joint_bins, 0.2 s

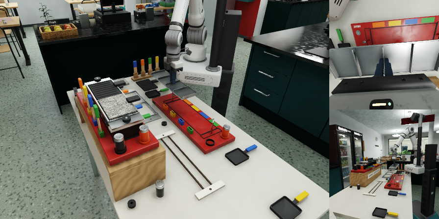R joints -84 21 122 0 37 37, 107 427 205, 0 0 -100, -73 69 0, 3. Torso joints 611. Base. Camera -140 1431 719, 23 -80 -56, -96 -28 0

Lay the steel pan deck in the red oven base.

106 136 122 128 125 150 0 128 128 128 128
